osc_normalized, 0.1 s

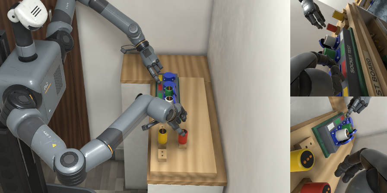R 629 -19 132, 52 9 -85, -17 99 0, 56, tips 17 10 124, 27 83 124, 6 83 124, -13 41 67. L 489 360 90, 49 6 -87, -41 90 -16, 0, tips 35 -77 95, 29 -110 120, 6 -40 64, -13 -38 59. Base. Camera 647 -1120 1175, -11 77 -63, 99 15 1

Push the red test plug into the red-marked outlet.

[0.005, -0.003, -0.022, 0.000, -0.001, 0.074, -0.17, 0.000, 0.000, 0.000, 0.000, 0.000, 0.000, 0.000, 0.000, 0.000, 0.000, 0.000, 0.000, 0.019, -0.003, -0.021, 0.000, 0.000, 0.000, 1.00, 0.000, 0.000, 0.000, 0.000, 0.000, 0.000, 0.000, 0.000, 0.000, 0.000, 0.000, 0.000, 0.000, 0.000, 0.000]
